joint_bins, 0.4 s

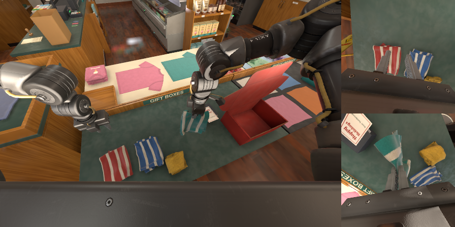R joints 108 16 -111 118 -68 8 105, 443 -116 1041, 0 0 -100, -100 9 0, 4. L joints 111 48 -121 143 -72 -11 21, 381 318 1021, 14 5 -99, 34 -94 0, 36. Torso joints 818. Base. Head 0 54. Camera 123 0 1503, 58 0 -81, 0 -100 0

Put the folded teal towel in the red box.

133 143 129 139 124 131 141 7 128 127 128 129 128 128 129 84 128 128 128 128 128 128
